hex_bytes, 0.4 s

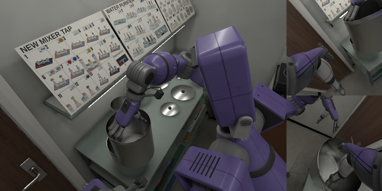R -90 508 397, 13 98 13, -79 18 -59, 96, tips 14 -3 123, 21 130 107, 4 129 110, -12 130 105. L -170 545 171, 0 100 0, 78 0 -62, 96, tips 15 12 123, 21 -106 124, 4 -106 125, -13 -107 122. Base. Camera 847, -8 65 75, 99 11 0

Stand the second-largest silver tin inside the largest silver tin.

7EE814800808816870000800800800800800800800800800800800800800800800800800800000800800800800800800800800800800800800800800800
